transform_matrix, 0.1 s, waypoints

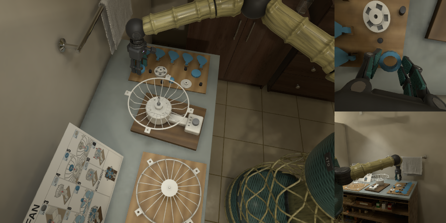R 945 -424 75, 1 0 -100, 27 96 0, 54. Base. Camera 721 311 939, 5 -50 -86, -99 -16 4
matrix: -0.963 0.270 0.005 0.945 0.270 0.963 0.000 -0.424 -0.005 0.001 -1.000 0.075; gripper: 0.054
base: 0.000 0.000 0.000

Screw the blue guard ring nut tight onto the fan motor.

matrix: -0.998 0.063 0.001 0.910 0.063 0.998 0.002 -0.367 -0.001 0.002 -1.000 0.176; gripper: 0.044
